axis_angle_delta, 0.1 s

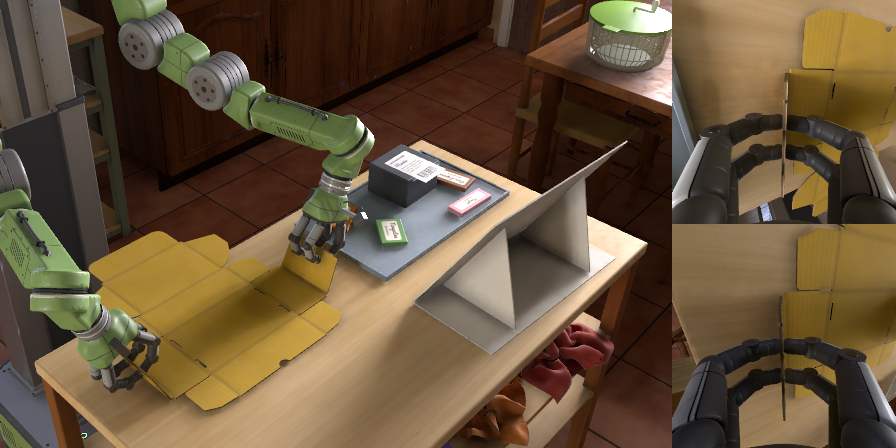R 590 -205 42, 1 41 -91, -1 91 41, 0, tips 18 -8 130, 18 6 130, -18 6 130, -18 -8 131. L 588 209 42, 2 -41 -91, 0 -91 41, 0, tips 18 7 130, 18 -7 131, -18 -7 130, -18 7 131. Base. Camera 1498 -717 1068, -55 60 -59, 73 69 3

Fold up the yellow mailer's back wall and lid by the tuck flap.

right position: -0.3 0.0 0.7; rotation: 0.00 -1.00 0.00 9.2; thumb: 0.0 1.2 -1.0; index: 0.0 -2.1 -1.6; middle: 0.0 -2.1 -1.6; ring: 0.0 2.2 -1.6
left position: -0.2 0.0 0.8; rotation: 0.00 -1.00 0.00 9.2; thumb: 0.0 -1.2 -0.9; index: 0.0 2.2 -1.6; middle: 0.0 2.2 -1.6; ring: 0.0 -2.2 -1.6
base: 0.0 0.0 0.0
